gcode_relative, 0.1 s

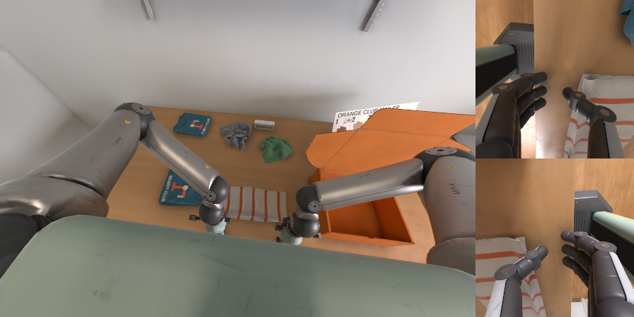R 235 -168 847, -1 1 -100, -100 -1 1, 20, tips 0 -20 145, 23 18 146, 0 18 147, -23 18 146. L 238 104 846, 0 0 -100, 100 0 0, 23, tips 0 21 145, 23 -20 147, 0 -20 146, -23 -20 146. Base. Head 7 57. Camera 124 8 1564, 53 7 -84, 13 -99 0

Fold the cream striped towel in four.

T1 G91 G1 X-4.4 Y0.1 Z2.2 A0.0 B0.0 C0.0 S27.1
T1 M100 (thumb) 0.0 -0.9 0.0
T1 M100 (middle) 0.0 0.9 0.0
T1 M100 (ring) 0.0 1.8 0.0
T2 G91 G1 X-4.3 Y0.3 Z2.1 A0.0 B0.0 C0.0 S30.0
T2 M100 (thumb) 0.0 0.9 0.0
